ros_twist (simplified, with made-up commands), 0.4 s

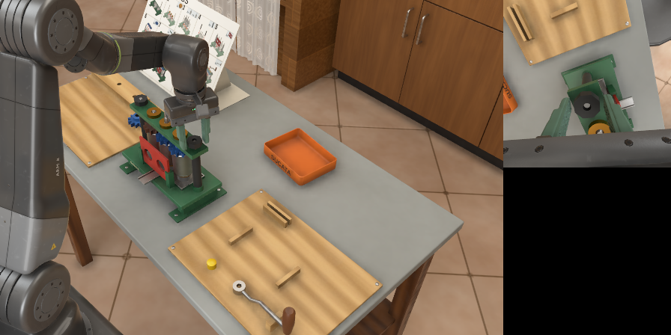R 549 95 199, 0 0 -100, -93 37 0, 45. Base. Camera -76 -620 994, 55 48 -68, 66 -75 1

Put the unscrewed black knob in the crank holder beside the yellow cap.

twist: {linear: {x: 0.001, y: -0.001, z: 0.001}, angular: {x: 0.00, y: 0.00, z: -0.35}}
gripper: {position: 0.005}
cmd_vel: {linear: {x: 0.000, y: 0.000}, angular: {z: 0.000}}
